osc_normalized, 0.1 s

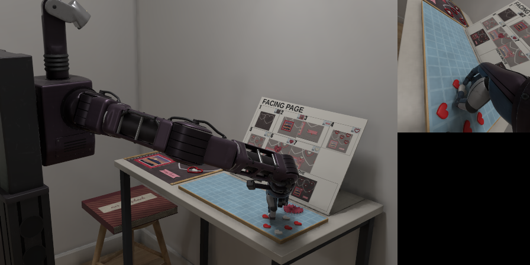R 412 -485 20, 1 1 -100, 76 65 2, 9, tips 15 24 91, 15 53 92, 6 38 54, -9 35 48, -18 34 44. Base. Camera -481 -1122 564, 67 69 -27, 72 -69 1

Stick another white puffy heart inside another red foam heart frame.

[0.013, 0.053, -0.005, 0.000, 0.000, 0.000, 1.00, 0.000, 0.000, 0.000, 0.000, 0.000, 0.000, 0.000, 0.000, 0.000, 0.000, 0.000, 0.000, 0.000, 0.000, 0.000, 0.000, 0.000, 0.000]
